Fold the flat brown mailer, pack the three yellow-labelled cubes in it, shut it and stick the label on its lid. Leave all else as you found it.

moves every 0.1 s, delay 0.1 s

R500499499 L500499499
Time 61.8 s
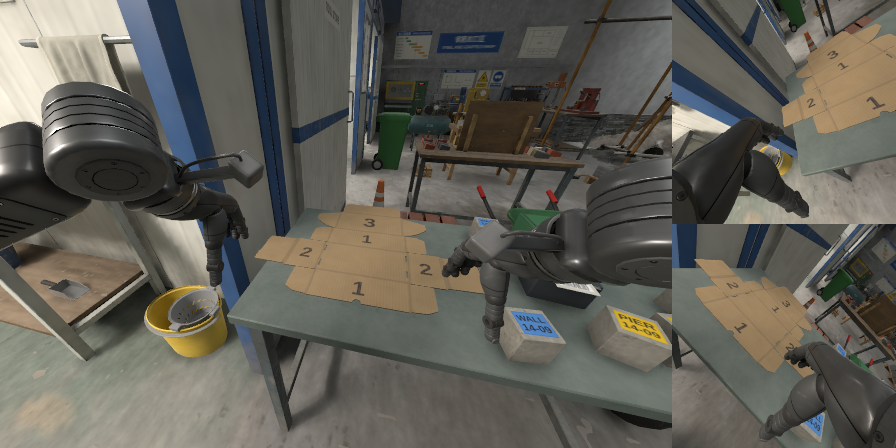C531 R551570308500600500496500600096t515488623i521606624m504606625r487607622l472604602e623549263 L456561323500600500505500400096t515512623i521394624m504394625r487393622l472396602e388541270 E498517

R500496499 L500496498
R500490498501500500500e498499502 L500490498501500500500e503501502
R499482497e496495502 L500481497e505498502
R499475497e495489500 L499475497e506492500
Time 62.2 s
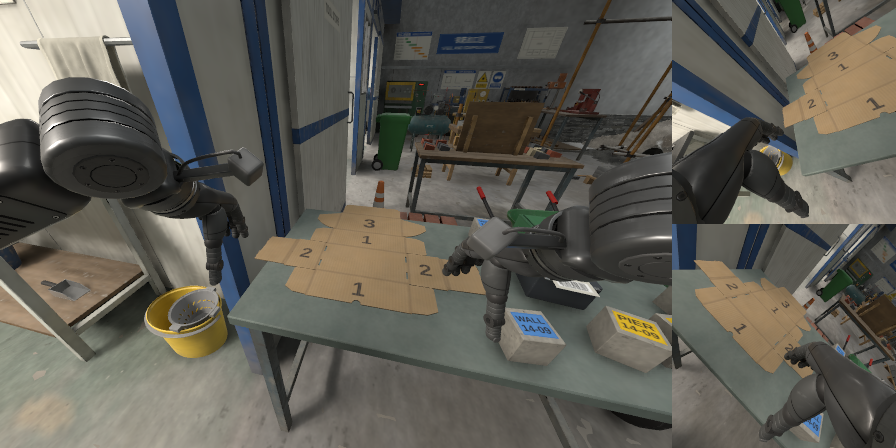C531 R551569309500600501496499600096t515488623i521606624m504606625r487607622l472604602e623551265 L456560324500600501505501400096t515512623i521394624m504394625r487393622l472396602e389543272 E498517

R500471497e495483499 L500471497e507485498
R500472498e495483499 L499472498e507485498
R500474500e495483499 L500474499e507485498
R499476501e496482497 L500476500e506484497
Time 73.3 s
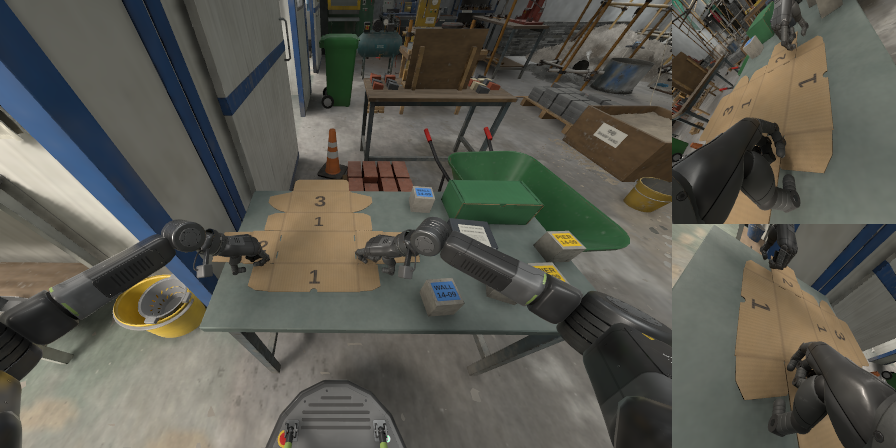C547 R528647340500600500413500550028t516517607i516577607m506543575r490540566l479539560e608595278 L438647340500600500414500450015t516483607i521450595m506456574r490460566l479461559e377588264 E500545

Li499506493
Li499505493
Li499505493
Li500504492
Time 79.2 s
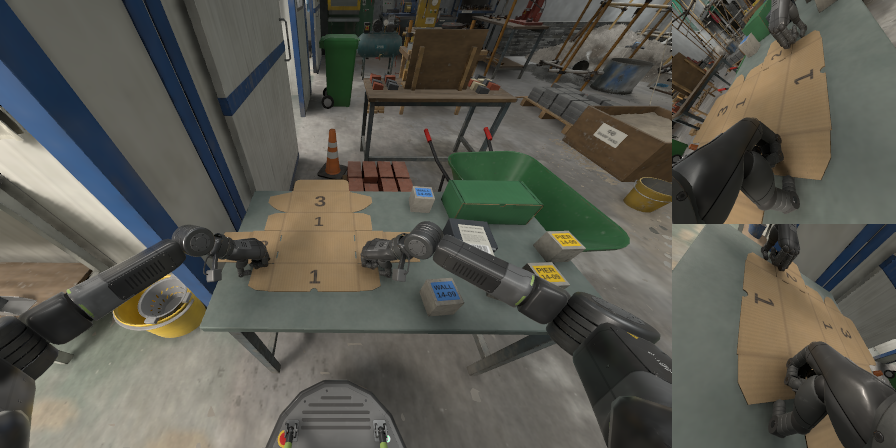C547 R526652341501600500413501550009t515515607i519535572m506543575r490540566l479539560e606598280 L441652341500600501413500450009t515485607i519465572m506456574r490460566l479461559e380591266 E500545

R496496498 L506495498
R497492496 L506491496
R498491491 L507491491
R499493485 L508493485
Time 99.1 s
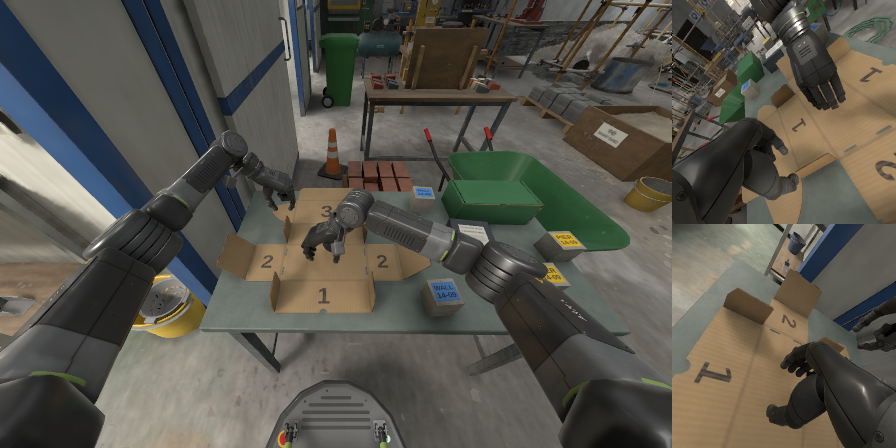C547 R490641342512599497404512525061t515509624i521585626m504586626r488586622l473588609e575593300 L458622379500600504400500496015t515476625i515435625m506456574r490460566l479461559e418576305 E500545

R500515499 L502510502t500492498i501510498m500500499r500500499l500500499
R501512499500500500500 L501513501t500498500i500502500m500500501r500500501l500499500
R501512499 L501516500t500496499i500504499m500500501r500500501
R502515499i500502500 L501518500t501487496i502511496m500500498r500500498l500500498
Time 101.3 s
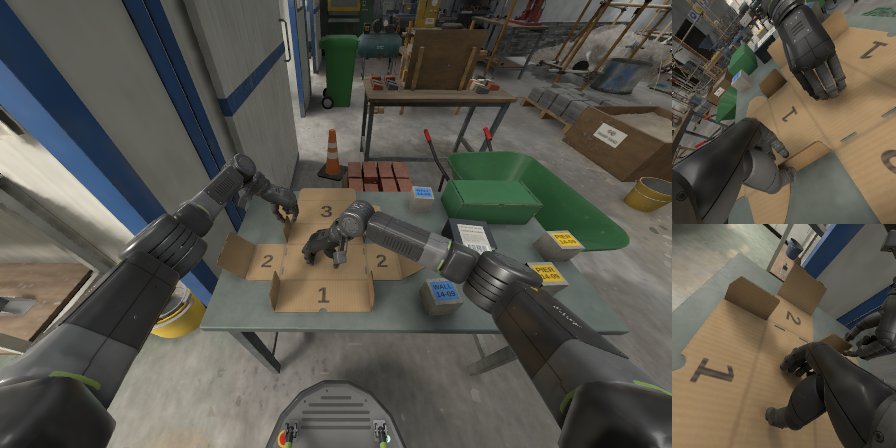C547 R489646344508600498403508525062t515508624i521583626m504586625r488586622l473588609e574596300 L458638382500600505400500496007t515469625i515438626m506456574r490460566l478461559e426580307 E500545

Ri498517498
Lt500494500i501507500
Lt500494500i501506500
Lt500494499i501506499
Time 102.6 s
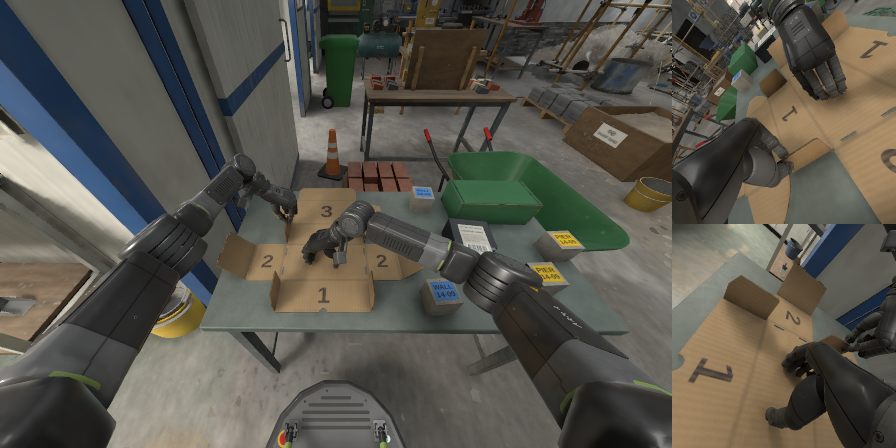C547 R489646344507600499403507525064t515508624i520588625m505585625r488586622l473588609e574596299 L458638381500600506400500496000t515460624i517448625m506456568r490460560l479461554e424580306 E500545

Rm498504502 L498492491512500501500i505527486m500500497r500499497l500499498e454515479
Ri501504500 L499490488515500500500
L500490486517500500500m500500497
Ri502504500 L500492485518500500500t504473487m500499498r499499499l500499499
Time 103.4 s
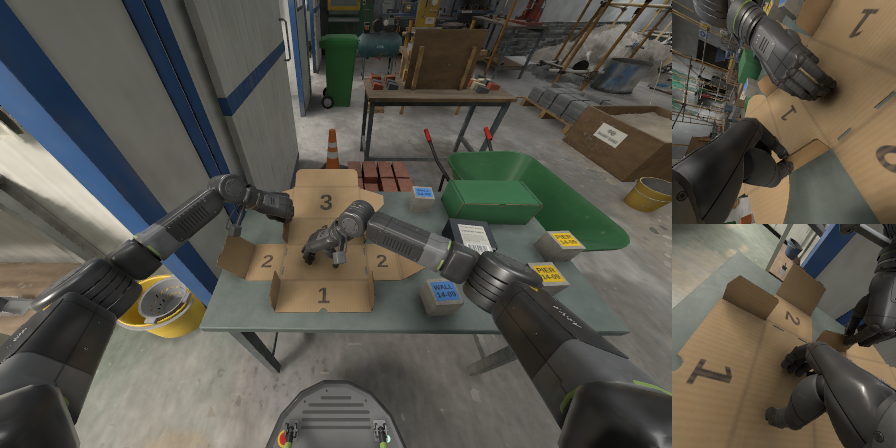C547 R489646344507600499403507525063t515508624i521587626m504585626r488586622l473588609e575596299 L458632374498589546400500496000t515459624i517448626m506455563r490459557l478459551e395590286 E500545

L500497483518500501500
L500498483519500500500
Ri501502500 L500499480515501500500
Rm499504502 L500501476509500500500
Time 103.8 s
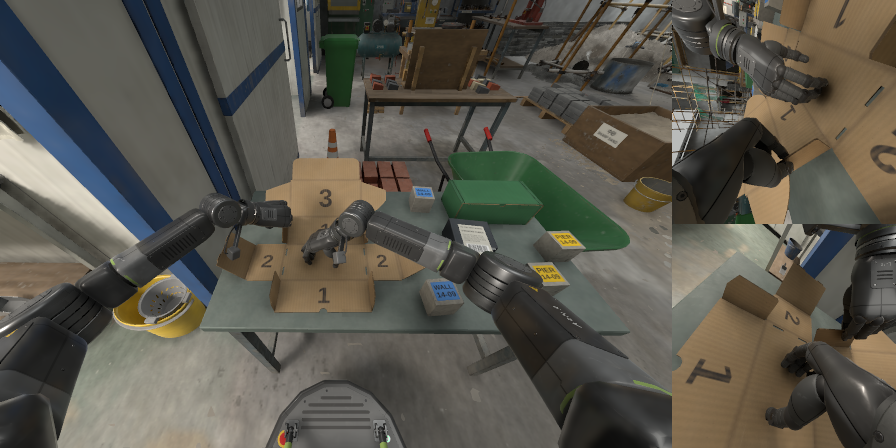C547 R489646344507600499404507525064t515508624i522587625m503588625r488586622l473588609e575596299 L458630368498573569400500496000t515459624i517448626m506455563r490457556l478458551e387593276 E500545

Ri501502501m500503502 L500503472504500501500
Ri501501501 L500506470
Rm501502502 L500510470
Ri500501500 L500515471
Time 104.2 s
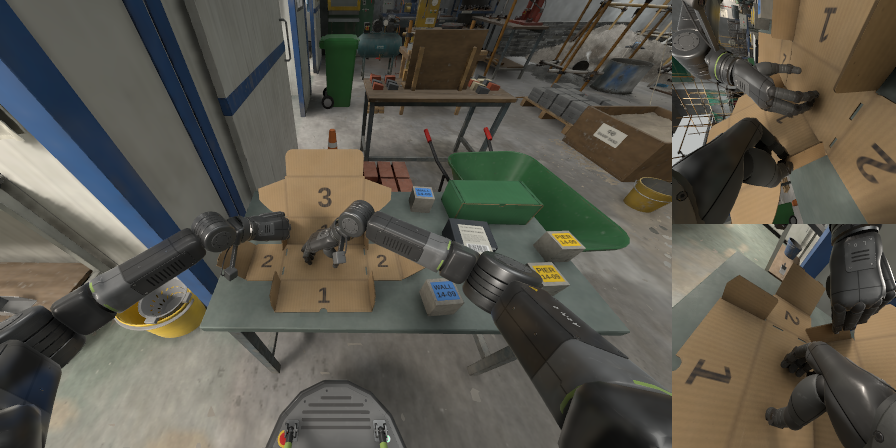C547 R489646344507600499404507526064t515508624i522587626m503587625r488586622l473588609e575596300 L458630359497569572400500496000t514459624i516448626m506455563r490457556l478458551e382594268 E500545

hold
Rm501502501 L500503502
Rm502501501 L500495519
L500494528
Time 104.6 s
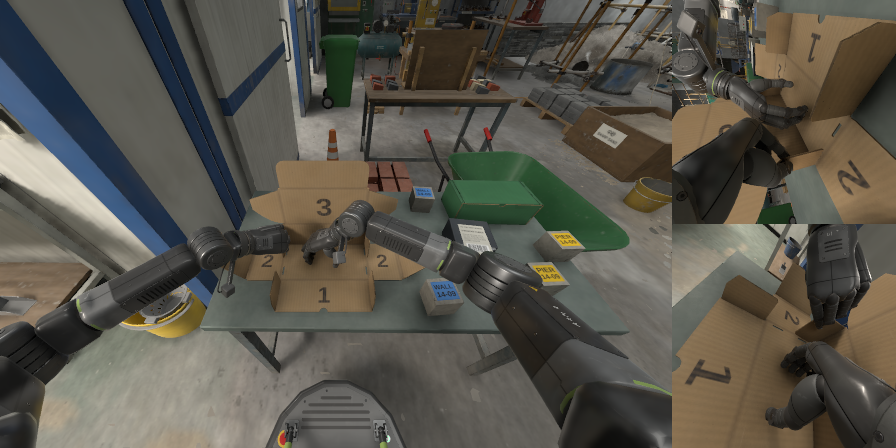C547 R489646344507600499404507526064t515508624i522587626m503587625r488586622l473588609e575596300 L458632355497569572400500496000t514459624i517448626m506455563r490457556l478458551e382594268 E500545

Ri499500500 L500497529
Ri499500500m502500501 L500501530
L500503525
hold
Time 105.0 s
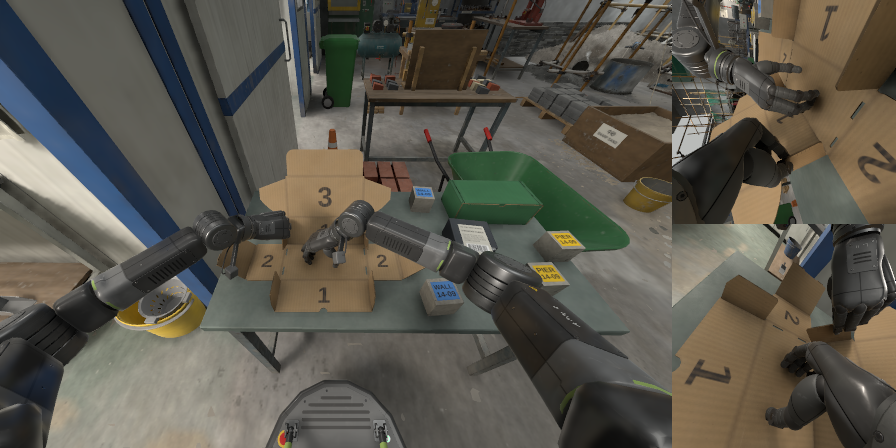C547 R489646344507600499404507526064t515508624i522586625m503587625r488586622l473588609e575596300 L458630366498570571400500496000t514459624i517448626m506455563r490457556l478458551e387594274 E500545

R505515496i499500501m502500502
Rm502500502
Ri499499501
Rm502499501 Lt505479491i504521490
L500502502t501493498i501507498
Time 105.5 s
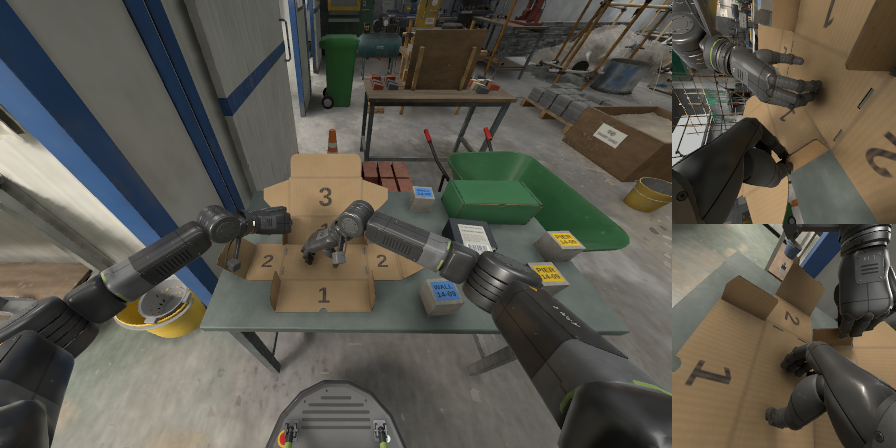C547 R489646344507600499404507526063t515508624i521586626m504586626r488586622l473588609e575596300 L458630368497570571400500496000t514459624i517448626m506455563r490457556l478458551e387594275 E500545

L499501502t500501500i500499500
Lt500501500i500499500
Ri500500499m500500501 L500501501t500501500i500499500
Lt501502500i500498500
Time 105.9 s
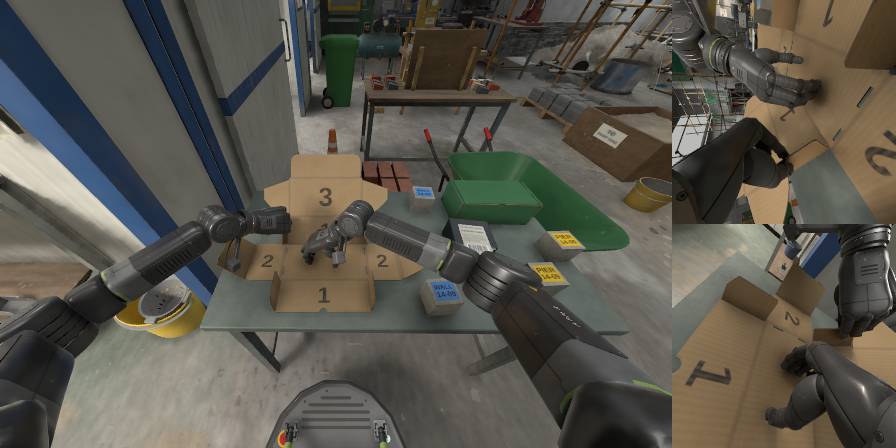C547 R489646344507600499404507526063t515508624i521585625m505586625r488586622l473588609e575596300 L458631368497570571400500496000t514462624i516445626m506455563r490457556l478458551e387594275 E500545

Lt501505499i500494499m500500502r500501501l500501501
Lt501510500i499489500m500499504r500501502
Ri500500501 Lt501507500i499491500m500500505r500502506l500501504
Rm499500502 Lm500501506r500501504l501503505
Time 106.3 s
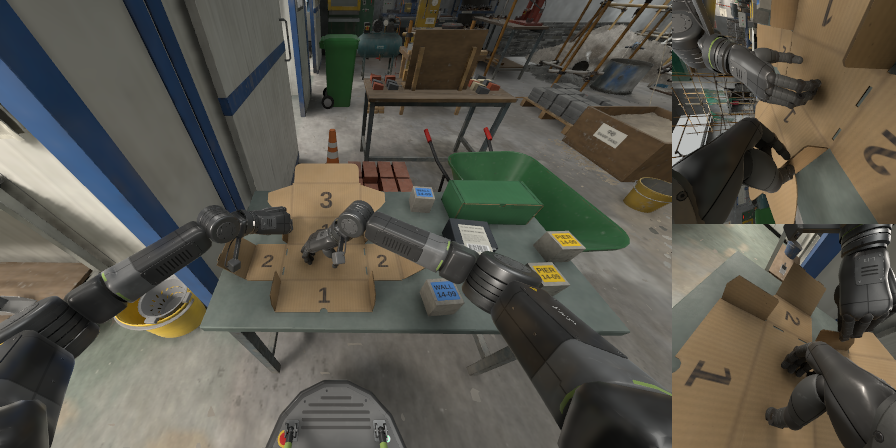C547 R489646344508600499404507525062t515508624i521585625m505585625r488586622l473588609e575596300 L458631368497570571400500496008t515469624i516438626m506455566r490458557l478459552e387594275 E500545

Ri501500501 Lt500501500m500500504l501501506
Lm500500502r500502503
Rm499501502 Lm500500502r500502503l500499503
Lr500501503l500500502
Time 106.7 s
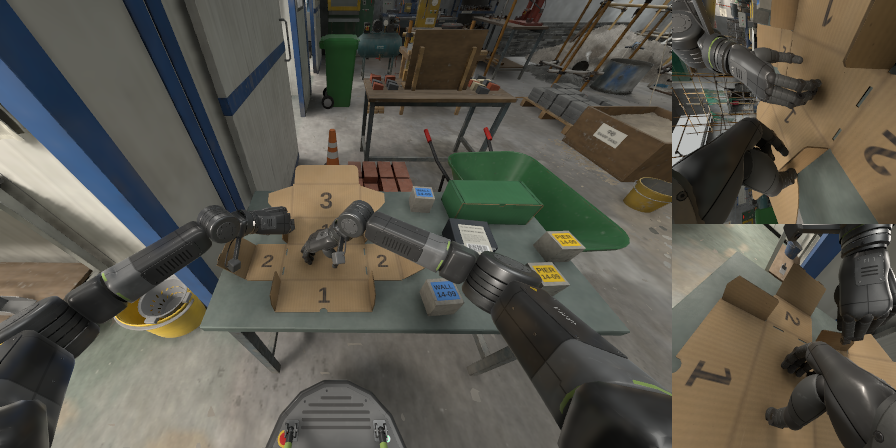C547 R489646344507600499404507525062t515508624i520585625m504585625r488586622l473588609e575596300 L458631368497570571400500496011t515471624i516435626m506456572r490461564l478460559e387594275 E500545

L501499500m500500502
Lr500499501
Ri502500501 L501495500m500501501r500499501
L501479498499500500500m500501501r500499501
L501463492
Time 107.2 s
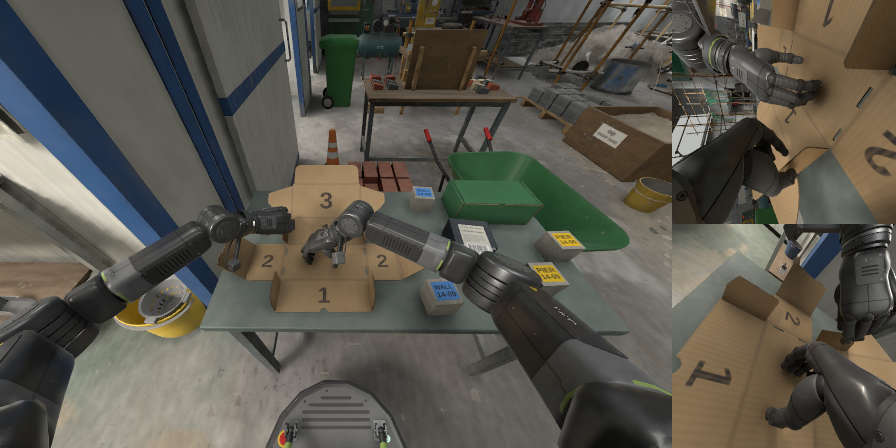C547 R489646344507600499404507525062t515508624i520585626m505585626r488586622l473588609e575596300 L458628367497570571400500496011t515471624i516435626m507456574r490460565l478461560e387593275 E500545

L500467478497500500500
Ri502501500 L500484464494500500500
Rm498501501 L500499454492500500500e481489481
L501505450491500500500
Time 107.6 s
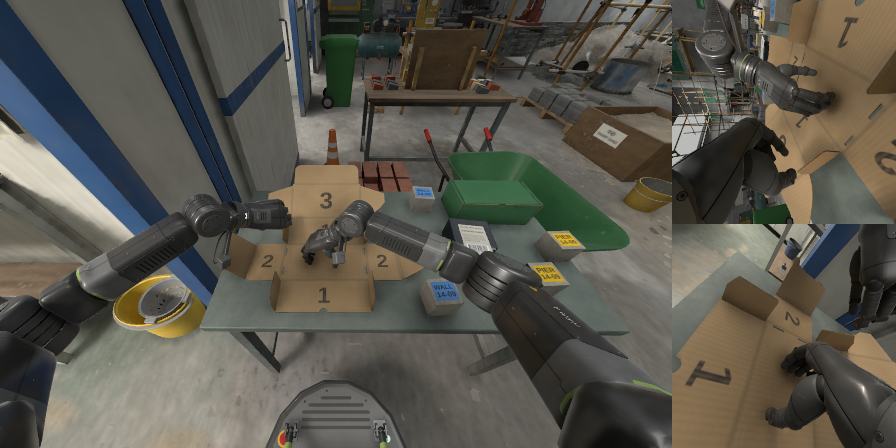C547 R489646344507600499404507525062t515508624i520585626m505585625r488586622l473588609e575596300 L458619357497574567400500496011t515471624i516435626m507457574r490460566l478461560e381588271 E500545

L501509447490500500500
L501509447490500500500
Ri503501501 L500508448491500500500
Rm498501501 L501508448491500499500
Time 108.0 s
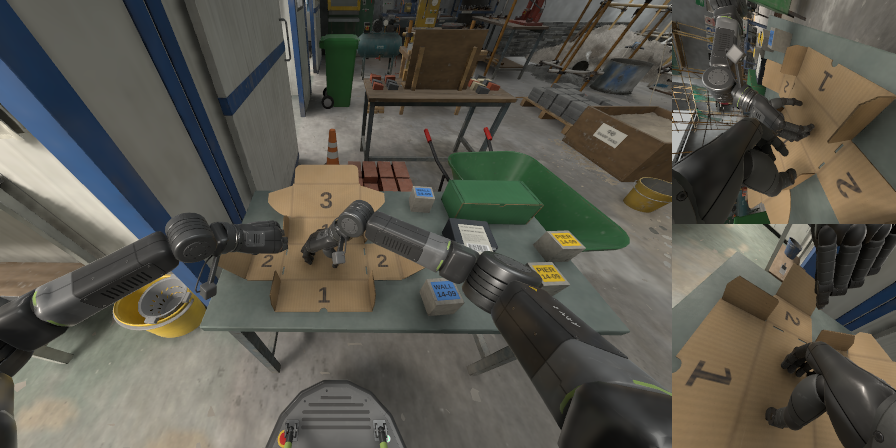C547 R489646344507600499404507525063t515508624i520586625m504586625r488586622l473588609e575596300 L458623336497581558400499496011t515471624i516435626m507457574r490460566l478461560e374584261 E500545

L501509450492500499500
L501512455494500500500
Ri503500500 L500519469501500500500
L500527483508500500500
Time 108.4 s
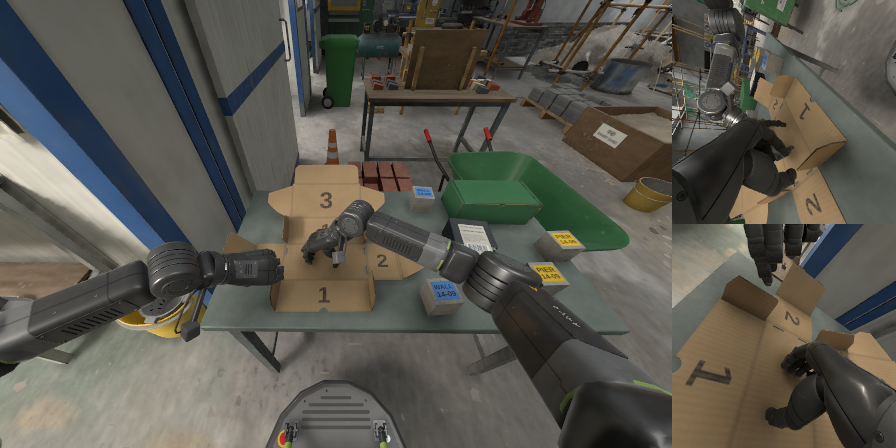C547 R489646344507600499404507526063t515508624i521586626m503586625r488586622l473588609e575596300 L458628316498586552400500496011t515471624i516435626m507457574r490460566l478461560e370581252 E500545

L501531494511500501500
L502528498509501501500
L502517500
Rm500501501 L500507501
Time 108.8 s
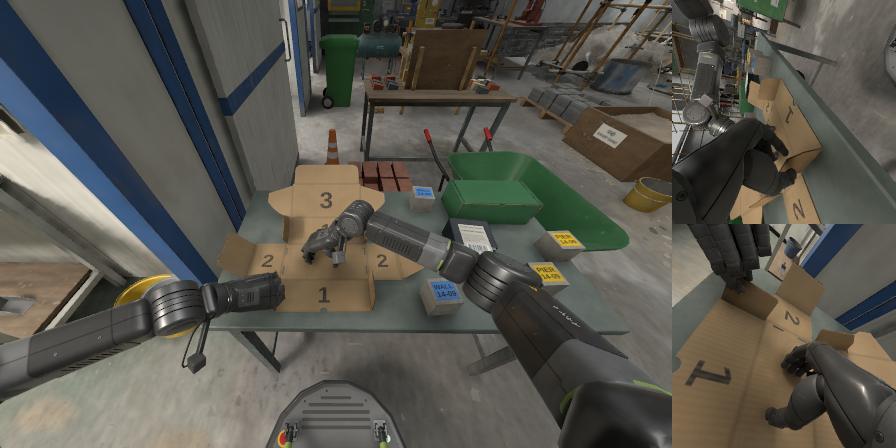C547 R489646344507600499404507526063t515508624i521586625m503586625r488586622l473588609e575596300 L458638314498579561400500496011t515471624i516435626m507457574r490460566l478461560e370585247 E500545

hold
Ri502499501
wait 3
L502499501
Rm500501501
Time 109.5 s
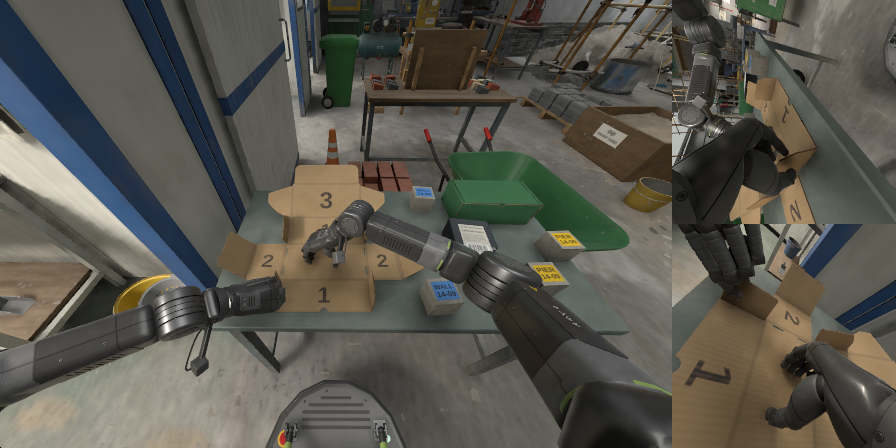C547 R489646344507600499404507526063t515508624i521586625m504586625r488586622l473588609e575596300 L458638314497579561400500496011t515471624i516435626m507457574r490460566l478461560e370585247 E500545

hold
L501500501
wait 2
Ri501498500 Lt500495500i500506500
hold
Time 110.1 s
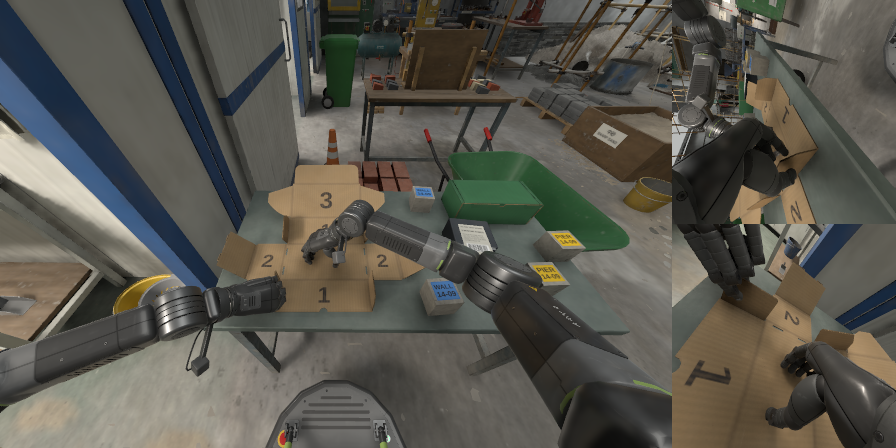C547 R489646344507600499404507526063t515508624i521586625m504586625r488586622l473588609e575596300 L458638314498579561400500496007t515469624i516438626m507457574r490460566l478461560e370586247 E500545

Li500506500
Ri501498501 Lt500496500i501506500
Lt500496500i501506500
Lt500496500i501507499
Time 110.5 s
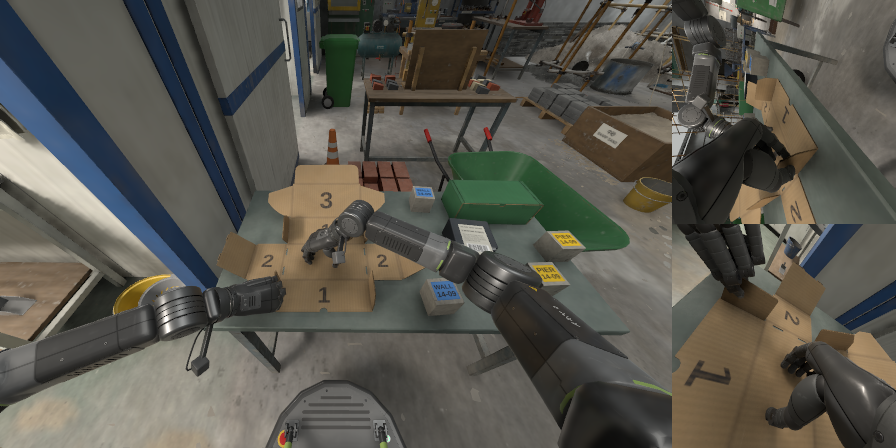C547 R489646344507600499404507526063t515508624i521586625m504585625r488586622l473588609e575596300 L458638314498579561400500496000t515464624i516444626m507457574r490460566l478461560e370586247 E500545

Lt500496500
Lt500496500
Lt501491497i502509497m500500499r500500499l501500499
Rm501501501 Lt502481492i504520491m500500497r500500497l501500497
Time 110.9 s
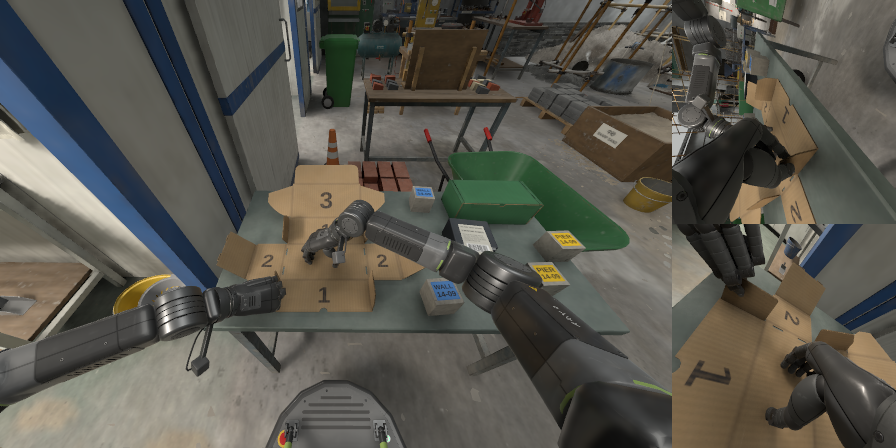C547 R489646344507600499404507526063t515508624i521586625m504585625r488586622l473588609e575596300 L458638314498579561400500496000t515462625i517447626m507457574r490460565l479461559e370586247 E500545

Lt503474487i505528485
Lm500500497r500500497l501500497
Lt503474488m500500497r500500497
Ri500498500 Lt503475488m500500497l500500498
Lm500500497r500500497l500500498
hold
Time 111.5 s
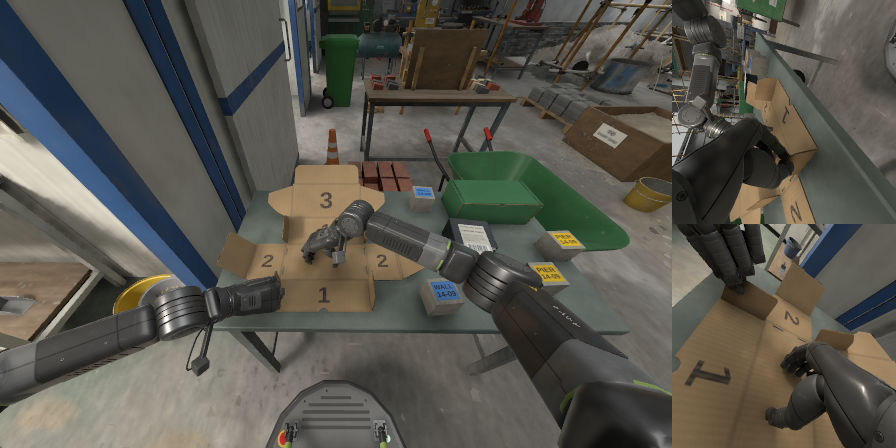C547 R489646344507600499404507526063t515508624i521586625m504586625r488586622l473588609e575596300 L458638314498579561400500497000t515460624i517448625m507456568r490460560l479460555e370586247 E500545

Ri500498501 Lm500500497r500499497l500499498
hold
L501497503498499500500m500500497l500499498
Rm501502501 L500493507493499500500m500499498r499499499
L500489511488500500500
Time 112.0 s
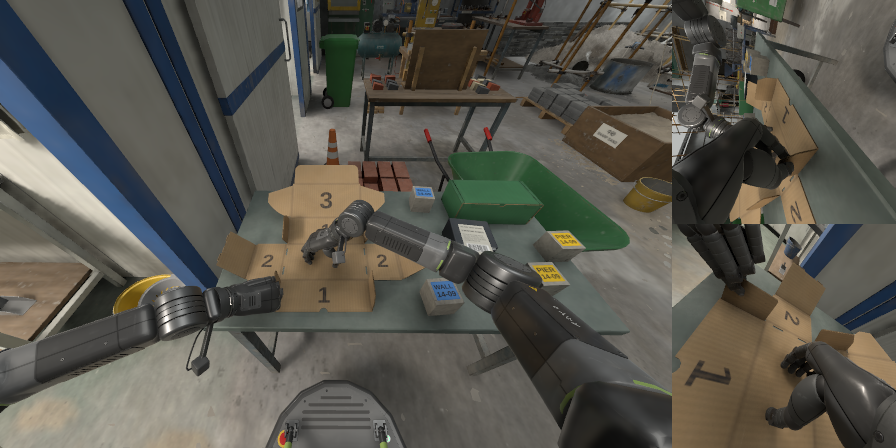C547 R489646344507600499404507526063t515508624i521586626m504586625r488586622l473588609e575596300 L459638315498580560400500496000t515460624i517448625m507456564r490459557l479459552e370585249 E500545

L500488514484500500500
L501489515481500499500m500499499r500499499l500499499
L500489516480500499500
L500490517481500499500
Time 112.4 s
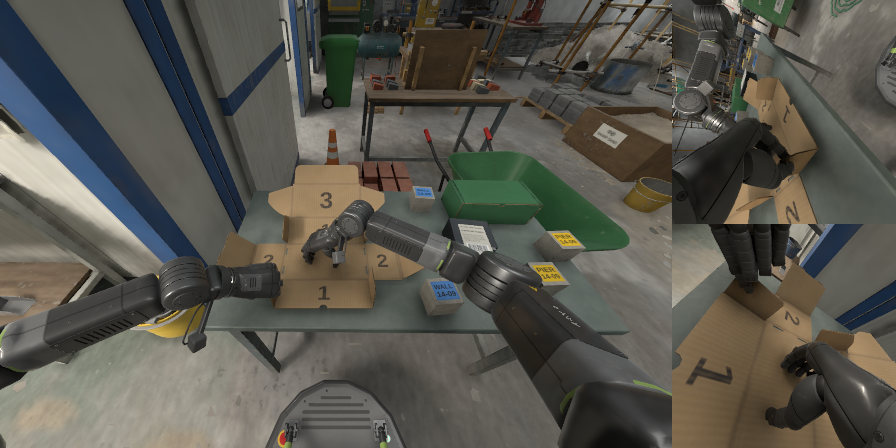C547 R489646344507600499404507526063t515508624i521586626m504586625r488586622l473588609e575596300 L458634318498591541400500496000t516460624i517449625m507455563r490458556l478458551e372584258 E500545

Ri500497500 L500490518481500500500
Rm500501501 L501491519481500500500
L500492519480500500500
L500494519480500500500
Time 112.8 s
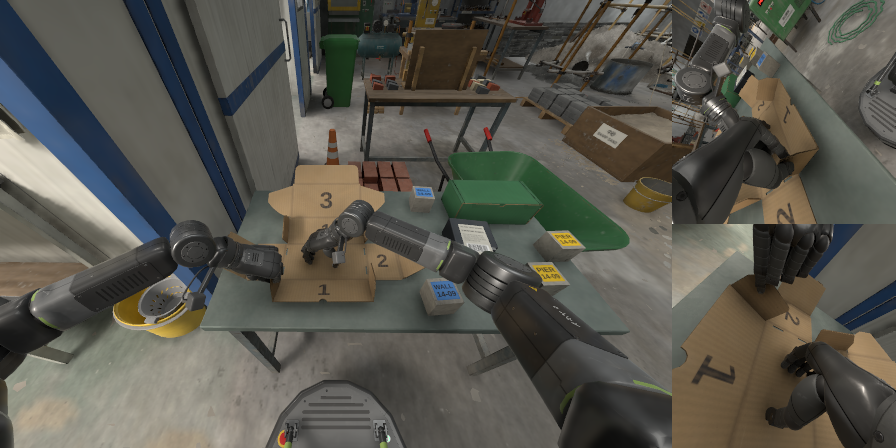C547 R489646344507600499404507526062t515508624i521585625m504585625r488586622l473588609e575596300 L458631324499599512400500496000t516460624i517449625m507455562r490458556l478458551e378585268 E500545

L500496519481500500500
L501497521482499500500
Ri501498501 L500499522484499500500
Rm500502501 L500501525489500500500
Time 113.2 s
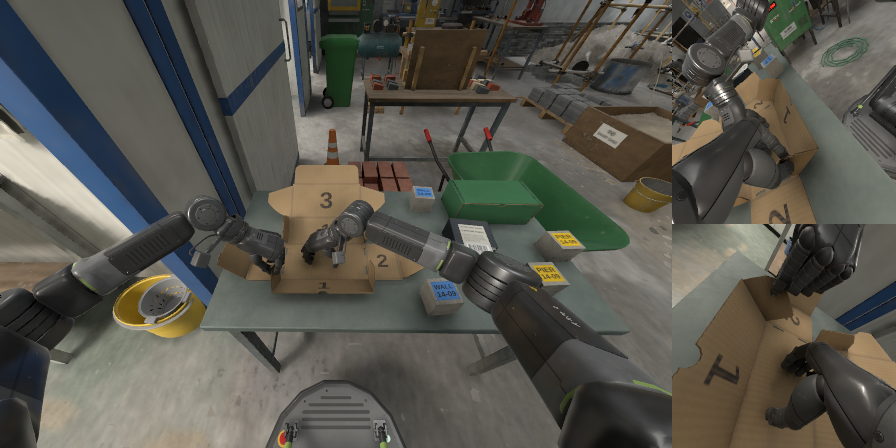C547 R489646344507600499404507526062t515508624i521585625m504585625r488586622l473588609e575596300 L458630329500600490400500496000t516460624i517449625m507455562r490458556l478458551e386587279 E500545

L500504529494500500500
L500509532
L500514532
Ri501497500 L500514525e515500513
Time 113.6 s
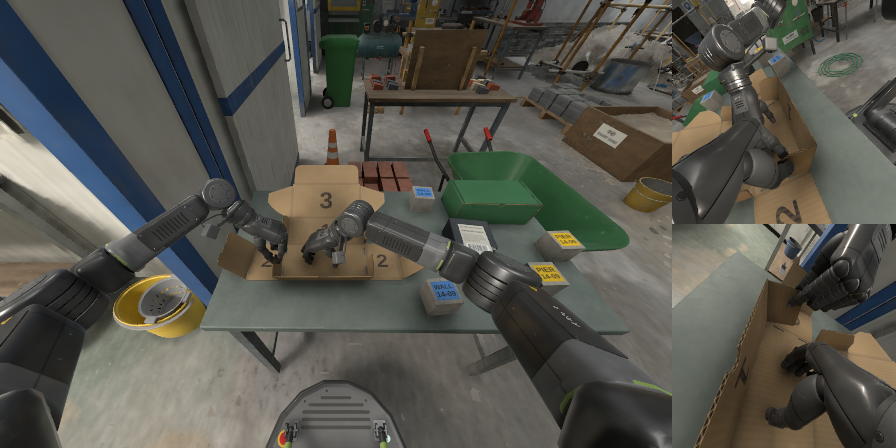C547 R489646344507600499404507526063t515508624i521586626m504586625r488586622l473588609e575596300 L458631339501598482400500496000t516460624i517449625m507455562r490458556l478458551e393588287 E500545

L500510514
hold
hold
Ri501497501
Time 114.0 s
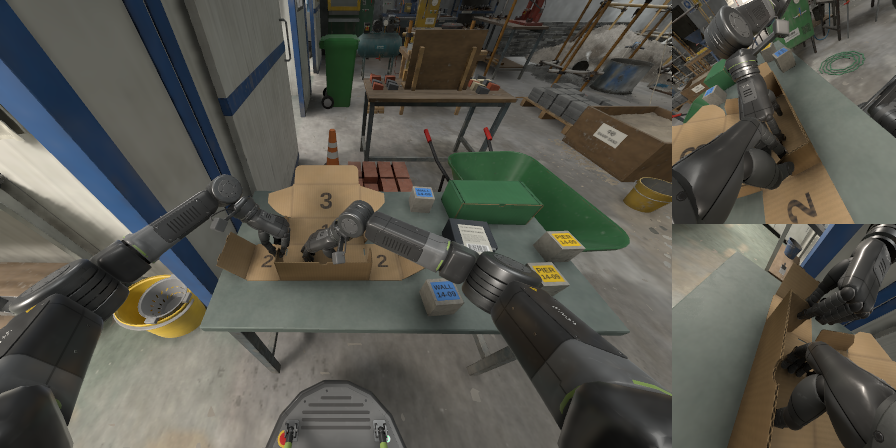C547 R489646344507600499404507526063t515508624i521586625m504585625r488586622l473588609e575596300 L458633343501598482400500496000t516460624i517449625m507455562r490458556l478458551e396587288 E500545

R506512497t500498500i501500501m500505501r500502500l500503500
R505500497t500492500i502506501m500512501r500508500l500507498
R504485498t500487500i502510501m500519500r500512500l500510496
R499465501t500484499i502516499m501523499r500513500
R495449504t500488499i499512499m500515499r500512500l499510495e496473515
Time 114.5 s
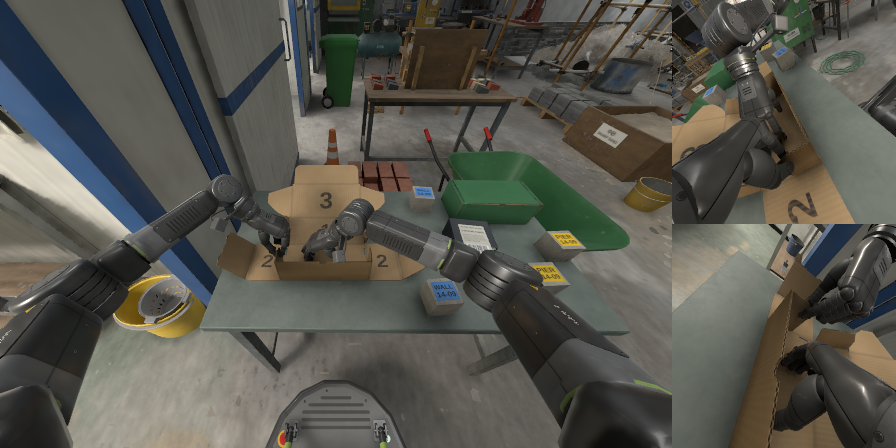C547 R490643343511599497404511525086t515497624i523595626m504601626r488596622l472597606e574593301 L458633343501598482400500496000t516460624i517449625m507455562r490458556l478458551e395587288 E500545

R495452501499503498500t500493499i498508498m500503500
R498465498498508497500m500497500r500504499
R500479495497513497500m500496500
R502488493496516496500r500501500
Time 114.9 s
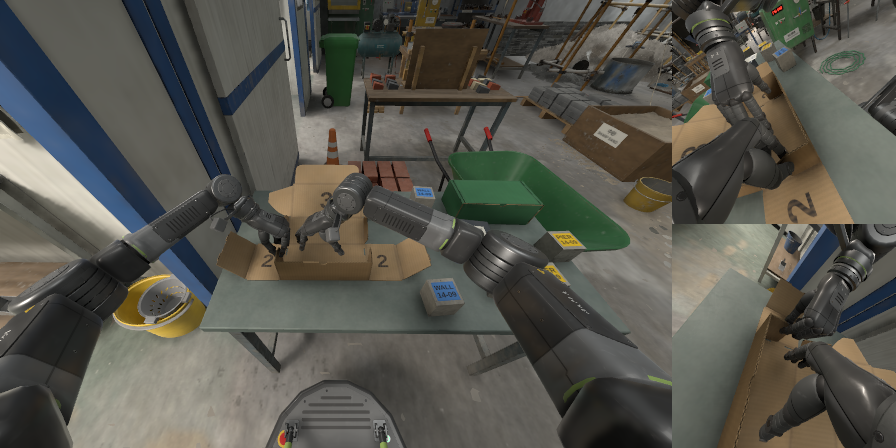C547 R488627343514599495406514531096t515488623i521606624m504608625r488606622l471604602e574585305 L459633343501598482400500496000t516460624i517449625m507455562r490458556l478458551e395587288 E500545

R504495491496517495500
R504497490496518495500
R504498490496518495500
R505499490496518495500
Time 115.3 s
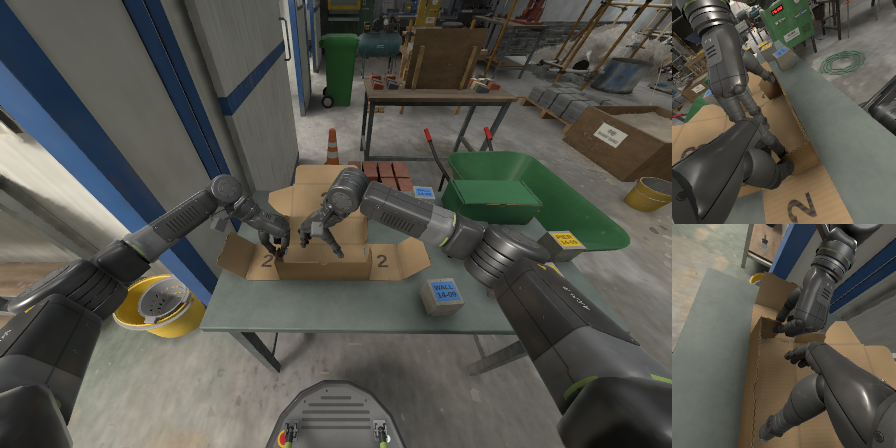C547 R490625339518597485419523554096t515488623i521606624m504607625r488607622l471605602e573584305 L458633343501598482400500496000t516460624i517449625m507455562r490458556l478458551e395587288 E500545

R505499491496519495500
R505499490496519495500
R505499490496519495500
R506500490496518495500
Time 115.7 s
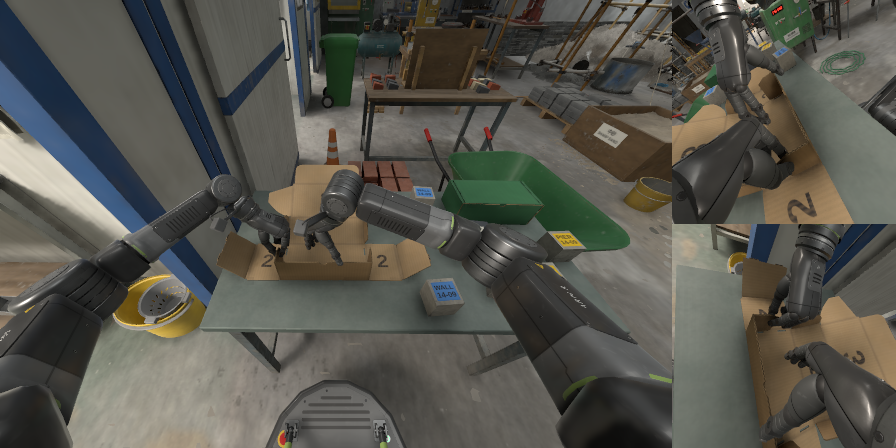C547 R492624335519595475437532571096t515488623i521606624m504607625r488607622l471605602e572584306 L458633343501598482400500496000t516460624i517449625m507455562r490458556l478458551e395587288 E500545

R505501491496517495500
R504503492496516495500e495498501
R504506494496513496500
R503509496497510497500
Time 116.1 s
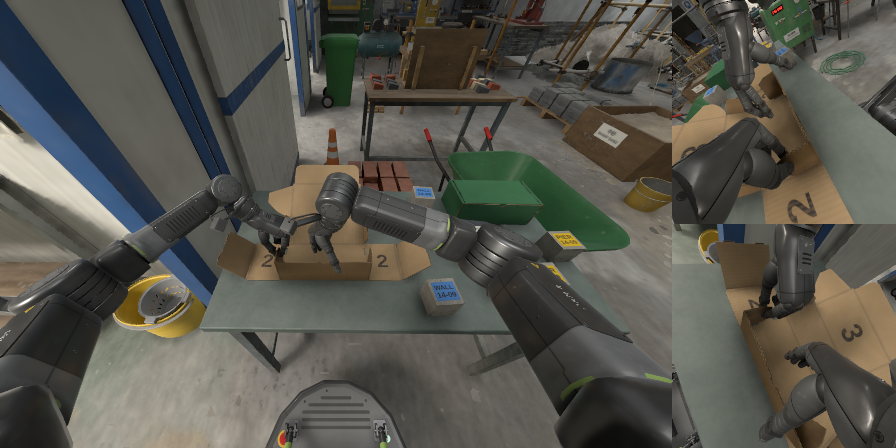C547 R493626332519592467454538580096t515488623i521606624m504607625r488607622l471605602e570584306 L458634343501598482400500496000t516460624i517449625m507455562r490458556l478458551e396587288 E500545

R503515498497506498500
R501518501
R501521503498501499500
R500521503
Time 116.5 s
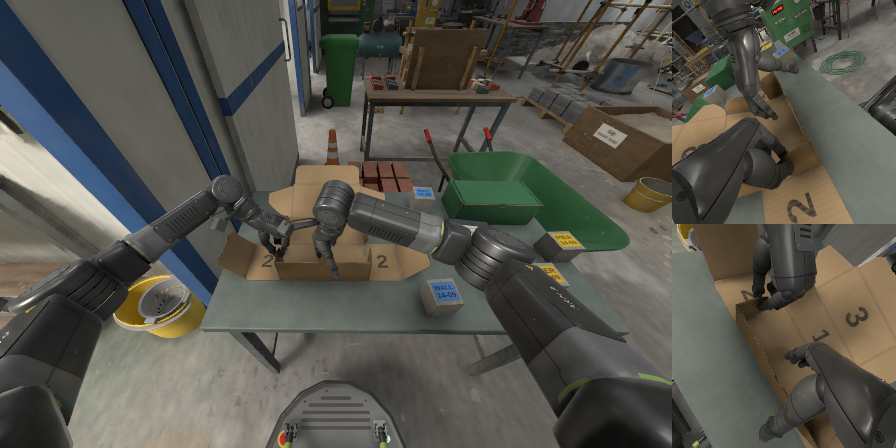C547 R494632332518591462461542582096t515488623i521606624m504607625r488607622l471605602e569587305 L458634343501598482400500496000t516460624i517449625m507455562r490458556l478458551e396587288 E500545

R501520503
R500517502
R501515500499500500500
R501513499
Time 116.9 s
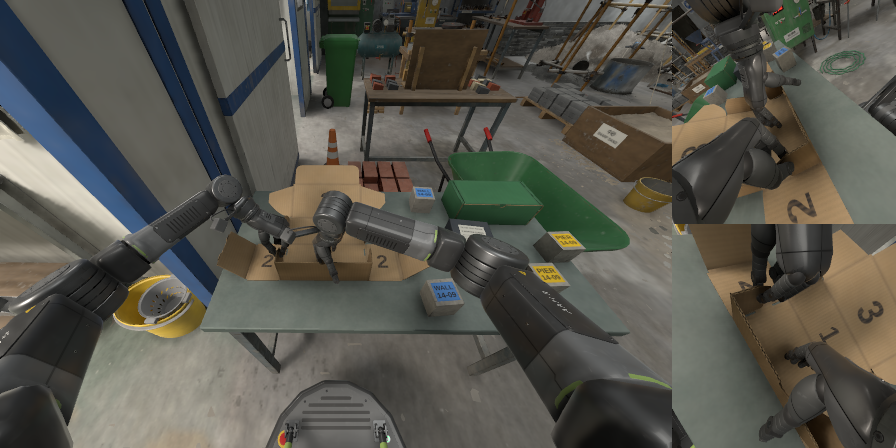C547 R493639333519590461462543582096t515488623i521606624m504607625r488607622l471605602e568590304 L459634343501598482400500496000t516460624i517449625m507455562r490458556l478458551e396587288 E500545

R501513498
R501514497
R502514496
Rt500503501m501504501
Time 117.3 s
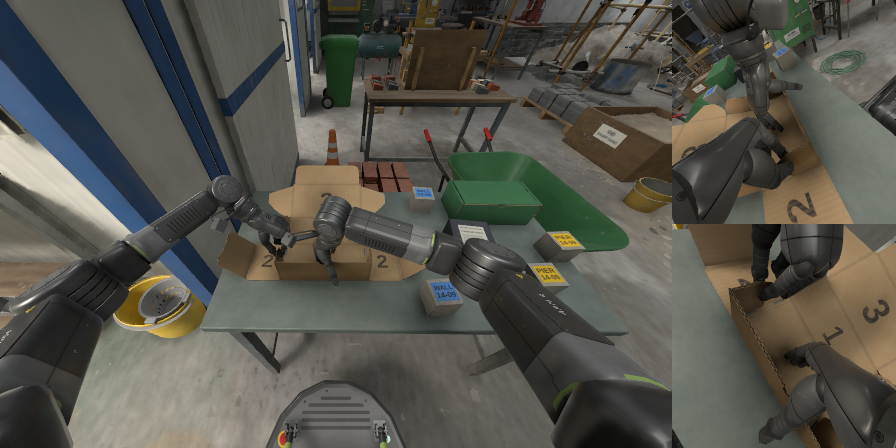C547 R493642335518591463462541583096t515485622i521606624m503603624r488607622l471605602e568591304 L458634344501598483400500496000t515460624i517449625m507455562r490458556l478458551e396587288 E500545

Rt500504501m501505501
Rt500505502m501506502
Rm501508501
Ri501501500
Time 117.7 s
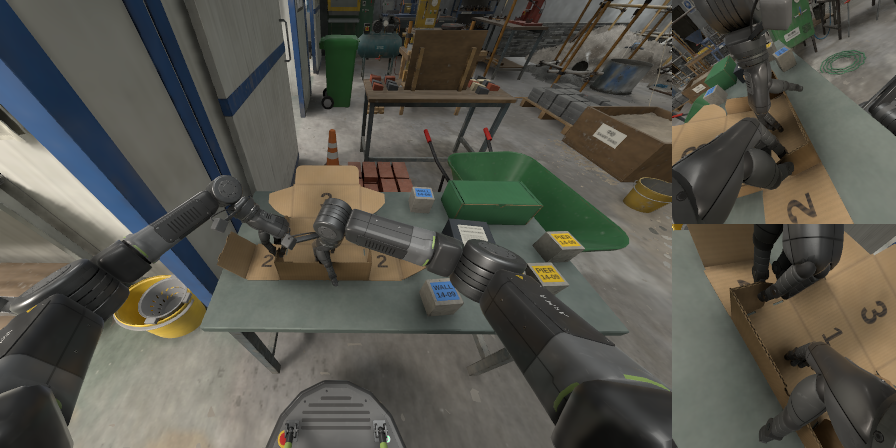C547 R493642335517592464461540583096t515487623i521605624m503602625r488607622l471605602e568591304 L458634344501598483400500496000t515460624i517449625m507455562r490458556l478458551e396587288 E500545

Rm502510501
Rt501504501m502511501 Lt502480492i504521490r500499500
Lt500493498i501507498r500499500
Rm502512500 L500501500t500501500i500499500r500501500
Rm502514499 Lt500501500i500499500r500501500
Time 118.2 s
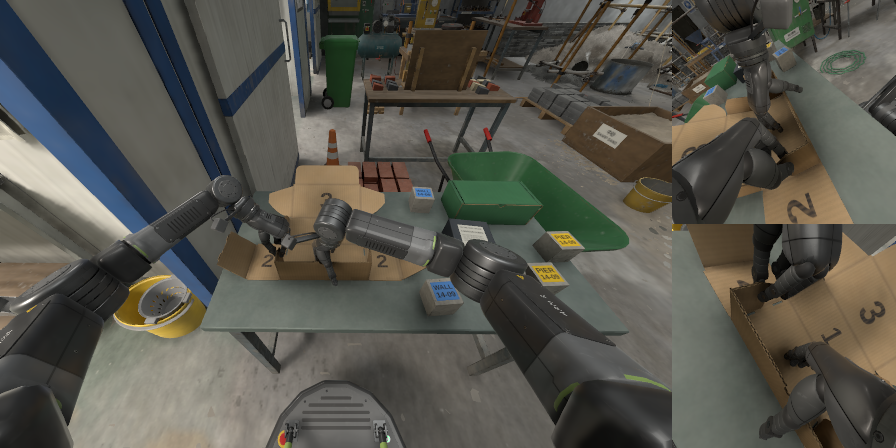C547 R493642335517592465461539584096t516490623i522606624m504601626r488607622l471605602e568591304 L458634344501598483400500496000t515462624i517448626m507455562r490457556l478458551e396587289 E500545

Ri499500500m502515499 L500500500t500501499i500499499
Rm502516499 Lt500502500i500498500
Rt499500500m502517498 L500496501t500505500i499493500m500500502r500500501l500501501
Rm502518498 L500482505t500512500i499486500m500503504r500502503
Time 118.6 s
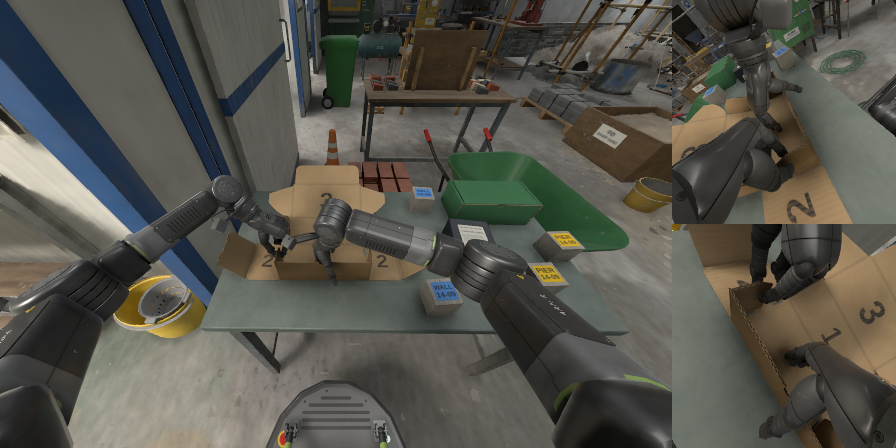C547 R493642335517592465462539584096t516490623i521606624m504602626r488607622l471605602e568591304 L458634344500598483400500496000t515465624i516444625m507455563r490458556l478458551e395587289 E500545

L500467510501499500500t500512500i499486500m500501504r500501506l500501504
Rm502519497 L499464515503496501500t500508500m500501507r500501504l501501503
Rt500501500m502520497 L499472518506492501500m500499505l501501506
Rt500502500m502521496 L498481520508489502500m500500506r500500502
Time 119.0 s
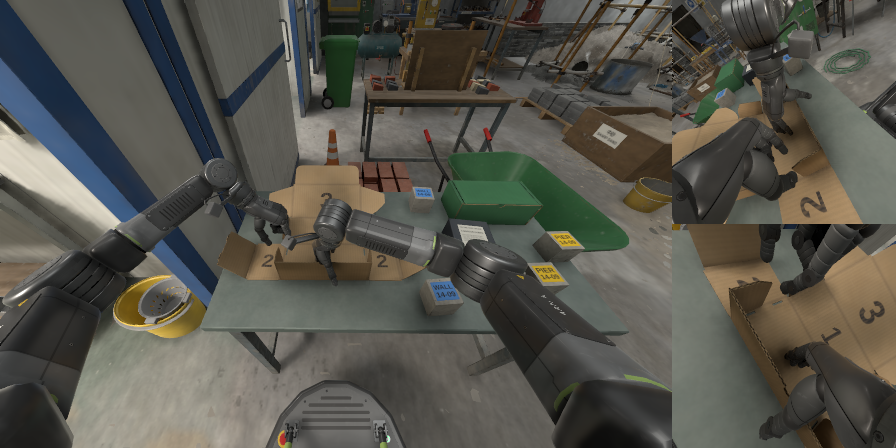C547 R493642335517592465462539584096t515489623i521606624m504602626r488607622l471605602e568591304 L458622348500599487400499491018t515476624i516431625m507456570r490460561l479460555e395582291 E500545

Rt500503500 L497485522509487502500r500500502l500501504
Rm502522496 L497488523510487502500r500500502l500500502
L497489523510487502500r500500502l500500501
Rm503523495 L498489523510487502500r500500502
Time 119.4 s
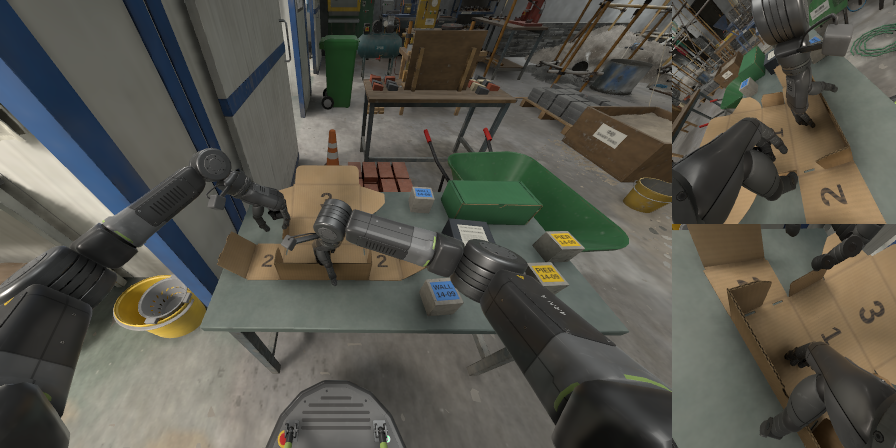C547 R493642335517592465462539584096t516492623i521606624m504603626r488607622l471605602e568591304 L457616357499600500404499474018t515477624i516430625m507456574r490460564l478461559e393580290 E500545

L498490522509487502500r500500502
L499493515506491501500
Rm503524495
Rt499501500 L500500502501500500500
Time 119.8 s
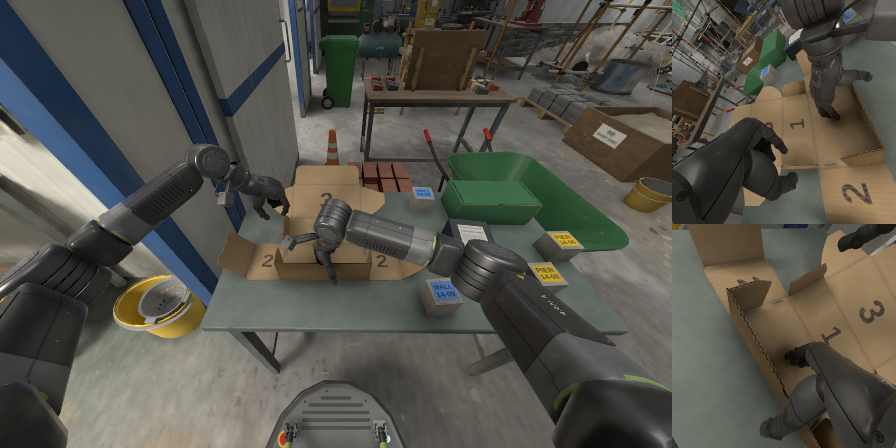C547 R493642335517592465462539584096t516491623i521606624m504603626r488607622l471605602e568591304 L456613363497600508408500462018t515477624i516430625m507456574r490460566l478461559e393579290 E500545

Rm502524494
hold
Rm502525494
Lt500500501i499499501
Lt500506502i500491502m499500507r500500503
Rm503525493 Lt500518502i501481502m498494527r499501520l501503510
Lt500528500i503472499m497469546r497480547l500495533
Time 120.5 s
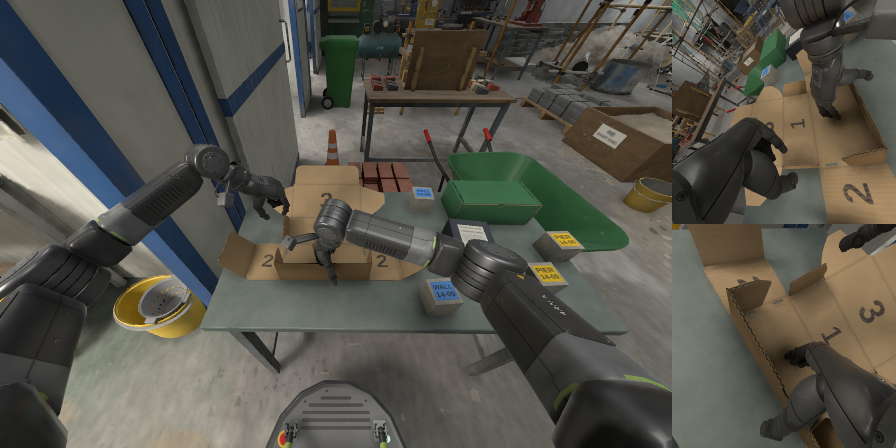C547 R493642335517592465462539584096t516492623i521606624m504604625r488607622l471605602e568591304 L456613363497600509407500462025t515480625i515424627m506457579r490460568l479461560e392579290 E500545

Rm503526493 Lt500527497i505477497m497447540r497445550l496466547
Lt500518497i505485497m497449521r498442532l491437531
Lm502472505r500461507l493446509
Lm502485499r500480498l498470493
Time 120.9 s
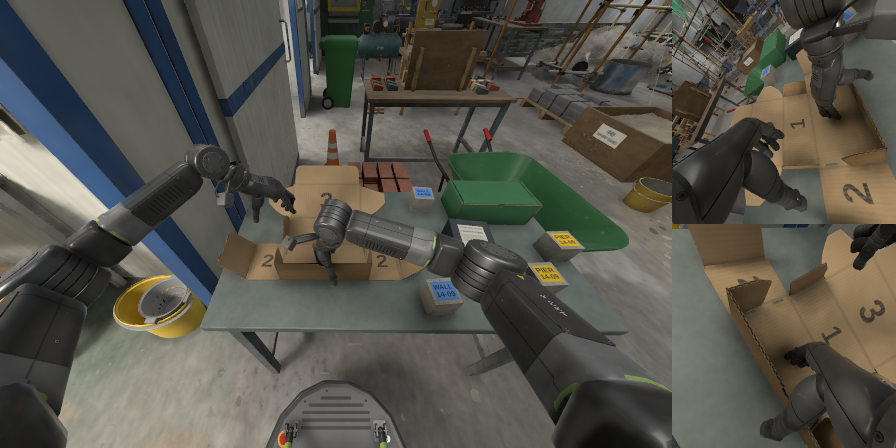C547 R493642334517592465462539584096t516491623i521606624m504604625r488607622l471605602e568591304 L456613363497600509407500462095t515510623i521398625m502403626r487407624l472414610e392579290 E500545

Rm502525494 Lm502493499l501490495
Lr500494499l500494497
Lt500501499m500499500
Lt499511496
